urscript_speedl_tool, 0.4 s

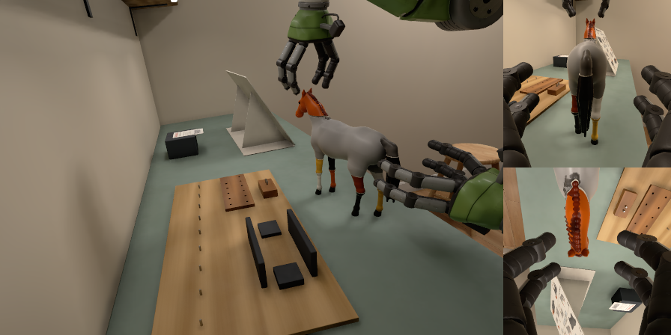R 113 95 685, -10 98 19, -89 -1 -45, 62, tips 19 -39 146, 18 39 147, -18 39 146, -18 -39 146. L 243 217 460, -48 -17 86, 87 0 49, 110, tips 18 63 147, 18 -63 146, -18 -63 147, -18 63 147. Base. Camera 359, -5 38 92, 99 12 0

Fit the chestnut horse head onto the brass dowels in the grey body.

speedl(in_tool([-0.004, 0.003, -0.016, 0.00, 0.00, 0.00]), a=5) # right
rq_move(129) # right
set_thumb([0.000, 0.000, 0.000]) # right
set_index([0.000, 0.000, 0.000]) # right
set_middle([0.000, 0.000, 0.000]) # right
set_ring([0.000, 0.000, 0.000]) # right
speedl(in_tool([0.023, 0.001, -0.056, 0.00, 0.00, 0.00]), a=5) # left
rq_move(33) # left
set_thumb([0.000, 0.000, 0.000]) # left
set_index([0.000, 0.000, 0.000]) # left
set_middle([0.000, 0.000, 0.000]) # left
set_ring([0.000, 0.000, 0.000]) # left
set_base([0.000, 0.000, 0.000])
